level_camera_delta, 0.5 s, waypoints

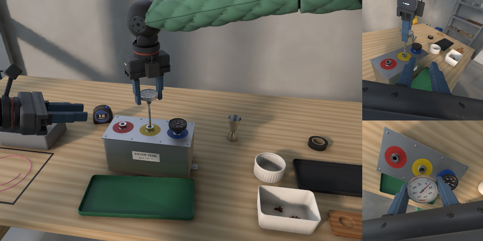R -84 400 729, 0 100 0, 88 0 47, 51. L -224 360 581, 86 26 44, 46 -1 -89, 30. Camera 637, 1 55 84, 100 -1 0

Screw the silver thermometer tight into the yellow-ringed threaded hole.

R499565500500500500490 L500500500
